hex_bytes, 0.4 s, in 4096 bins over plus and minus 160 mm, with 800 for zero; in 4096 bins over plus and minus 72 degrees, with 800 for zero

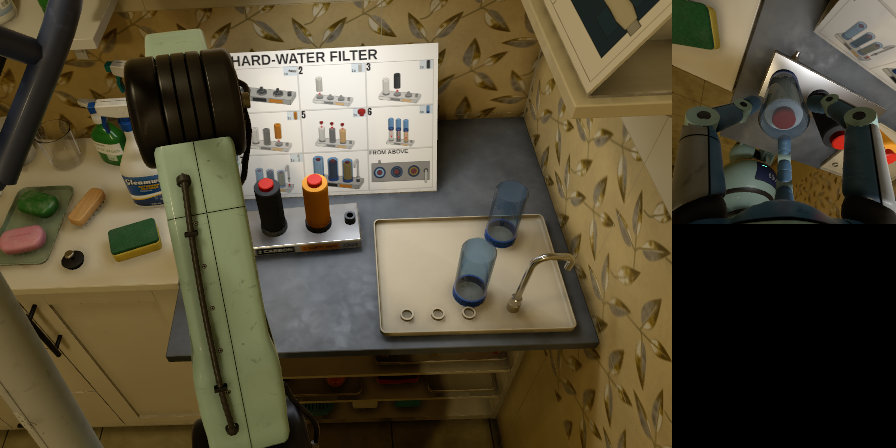R -249 753 724, 1 100 0, 100 -1 -1, 59, tips 0 -38 146, 32 19 146, -33 19 146. Base. Camera 910, -3 77 64, 100 4 0

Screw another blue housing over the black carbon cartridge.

7FF8007E78008008007D88007D98008268198017DD80E800800800800
